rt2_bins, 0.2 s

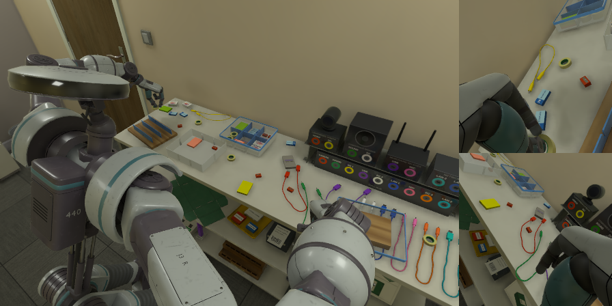R 392 -567 164, 1 -1 -100, 87 50 0, 46, tips 21 13 153, 21 103 154, 8 55 93. L 766 567 90, 1 0 -100, -75 66 0, 0, tips 22 -45 153, 25 -70 155, 8 -54 86. Base. Camera -162 -665 943, 60 46 -65, 58 -82 -5

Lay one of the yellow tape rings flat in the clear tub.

0 128 128 128 128 128 128 157 128 128 128 128 128 128 128 128 128 107 92 130 127 128 106 255 128 128 128 128 128 128 128 128 128 128 128 128
